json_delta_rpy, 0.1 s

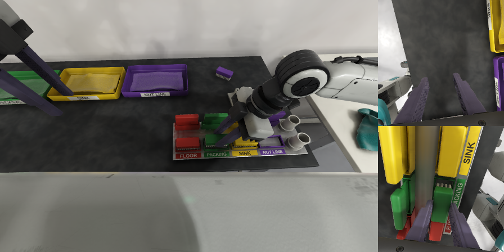R 320 -99 70, -2 34 -94, -100 -4 0, 33. L 347 311 221, 0 0 -100, 100 1 0, 50. Base. Head 0 60. Camera 137 0 464, 50 0 -87, 0 -100 0

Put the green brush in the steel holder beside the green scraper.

{"right": {"position": {"x": 0.0, "y": 0.5, "z": -2.2}, "grip": 0.20}}
